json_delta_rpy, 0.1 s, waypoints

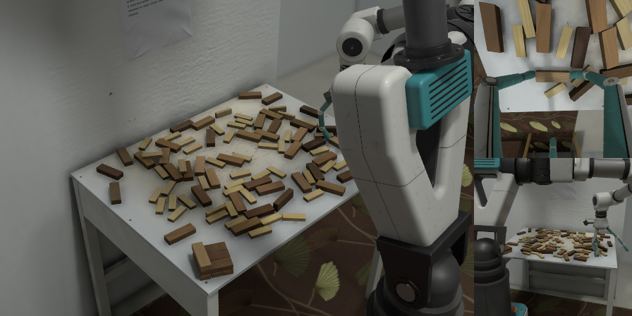R 447 -452 15, 0 -7 -100, 81 -58 4, 139, tips 0 -46 199, 38 22 199, -119 69 177. Base. Camera -222 681 881, 55 -59 -59, -73 -69 1

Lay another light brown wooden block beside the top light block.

{"arm": {"position": {"x": 0.5, "y": 0.1, "z": 1.0}, "grip": 0.71, "thumb": {"thumb_x": 0.0, "thumb_y": 3.7, "thumb_z": -0.5}, "index": {"index_x": -3.2, "index_y": -4.3, "index_z": -0.8}, "middle": {"middle_x": 1.1, "middle_y": -0.7, "middle_z": 0.9}}, "base": {"forward": -0.1, "left": 0.4, "turn_left": 0.0}}
